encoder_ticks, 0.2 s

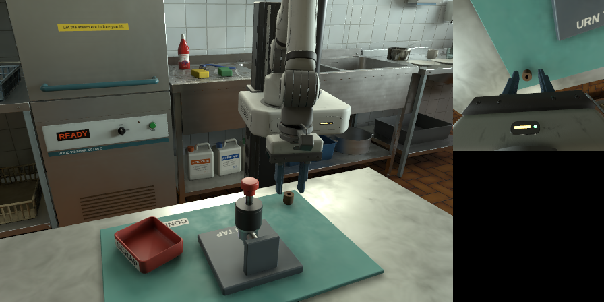R joints 15 36 113 0 31 166, 532 -129 63, 0 0 -100, -2 -100 0, 40. Torso joints 575. Base. Camera 1156 -368 439, -90 14 -40, 15 99 1
2223,2462,3331,2053,2400,3931,40,575,0,0,2048

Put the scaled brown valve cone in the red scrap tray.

2221,2447,3372,2053,2377,3932,40,575,0,0,2048
